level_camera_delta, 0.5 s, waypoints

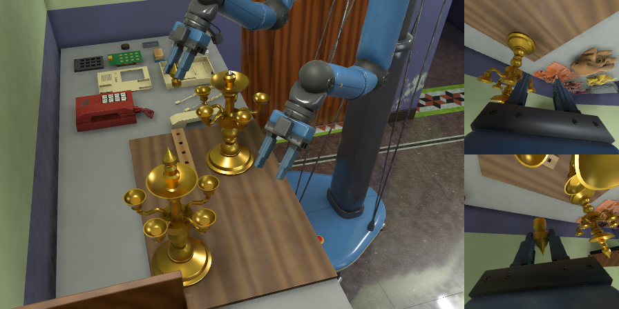R -149 617 1025, -43 76 -50, 76 0 -65, 30. L 88 685 728, -44 75 -50, 75 0 -66, 48. Base. Camera 955, 0 66 75, 100 0 0

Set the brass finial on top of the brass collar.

R499500499500500500470 L499501499 B458397543
